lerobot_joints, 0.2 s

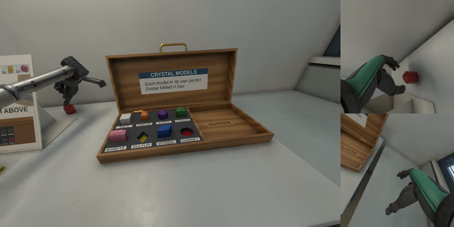R joints 116 81 -43 102 86 -101 18, 520 -418 189, 1 0 -100, 100 1 1, 96, tips 15 -12 123, 23 106 124, 6 106 125, -10 40 66, -21 39 60. L joints 129 39 -99 42 41 -79 32, 743 559 69, -24 56 -79, -79 -59 -17, 56, tips 15 -11 124, 24 -83 125, 6 -83 125, -10 -40 66, -22 -39 59. Torso joints 44. Base. Head 6 5. Camera 293 10 267, 85 10 -51, 9 -99 -5
{"right_j1.pos": 115.5, "right_j2.pos": 80.7, "right_j3.pos": -42.8, "right_j4.pos": 101.7, "right_j5.pos": 86.5, "right_j6.pos": -100.6, "right_j7.pos": 17.9, "right_grip.pos": 100, "right_thumb_x.pos": 15.1, "right_thumb_y.pos": -12.3, "right_thumb_z.pos": 123.0, "right_index_x.pos": 23.3, "right_index_y.pos": 105.5, "right_index_z.pos": 124.3, "right_middle_x.pos": 6.1, "right_middle_y.pos": 106.3, "right_middle_z.pos": 125.3, "right_ring_x.pos": -10.1, "right_ring_y.pos": 40.1, "right_ring_z.pos": 66.4, "right_little_x.pos": -21.2, "right_little_y.pos": 39.0, "right_little_z.pos": 59.9, "left_j1.pos": 128.5, "left_j2.pos": 39.2, "left_j3.pos": -99.0, "left_j4.pos": 42.1, "left_j5.pos": 41.5, "left_j6.pos": -79.4, "left_j7.pos": 31.7, "left_grip.pos": 59, "left_thumb_x.pos": 14.6, "left_thumb_y.pos": -11.4, "left_thumb_z.pos": 124.2, "left_index_x.pos": 23.8, "left_index_y.pos": -82.8, "left_index_z.pos": 125.2, "left_middle_x.pos": 6.2, "left_middle_y.pos": -82.5, "left_middle_z.pos": 125.4, "left_ring_x.pos": -9.8, "left_ring_y.pos": -40.2, "left_ring_z.pos": 65.6, "left_little_x.pos": -21.6, "left_little_y.pos": -39.4, "left_little_z.pos": 59.0, "t1.pos": 44.4, "forward.pos": 0.0, "left.pos": 0.0, "turn_left.pos": 0.0, "pan.pos": 6.0, "tilt.pos": 4.9}

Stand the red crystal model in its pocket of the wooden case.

{"right_j1.pos": 115.5, "right_j2.pos": 80.7, "right_j3.pos": -42.8, "right_j4.pos": 101.7, "right_j5.pos": 86.5, "right_j6.pos": -100.6, "right_j7.pos": 17.9, "right_grip.pos": 100, "right_thumb_x.pos": 14.9, "right_thumb_y.pos": -12.0, "right_thumb_z.pos": 123.1, "right_index_x.pos": 22.6, "right_index_y.pos": 105.6, "right_index_z.pos": 124.3, "right_middle_x.pos": 5.4, "right_middle_y.pos": 106.3, "right_middle_z.pos": 125.3, "right_ring_x.pos": -10.2, "right_ring_y.pos": 40.3, "right_ring_z.pos": 66.3, "right_little_x.pos": -20.9, "right_little_y.pos": 39.1, "right_little_z.pos": 59.9, "left_j1.pos": 127.6, "left_j2.pos": 38.0, "left_j3.pos": -96.4, "left_j4.pos": 38.0, "left_j5.pos": 43.4, "left_j6.pos": -80.2, "left_j7.pos": 36.5, "left_grip.pos": 59, "left_thumb_x.pos": 14.8, "left_thumb_y.pos": -11.1, "left_thumb_z.pos": 124.2, "left_index_x.pos": 23.7, "left_index_y.pos": -83.0, "left_index_z.pos": 125.2, "left_middle_x.pos": 6.2, "left_middle_y.pos": -82.7, "left_middle_z.pos": 125.4, "left_ring_x.pos": -9.8, "left_ring_y.pos": -40.3, "left_ring_z.pos": 65.0, "left_little_x.pos": -21.4, "left_little_y.pos": -39.4, "left_little_z.pos": 59.1, "t1.pos": 44.4, "forward.pos": -0.1, "left.pos": 0.1, "turn_left.pos": 0.0, "pan.pos": 6.0, "tilt.pos": 4.9}
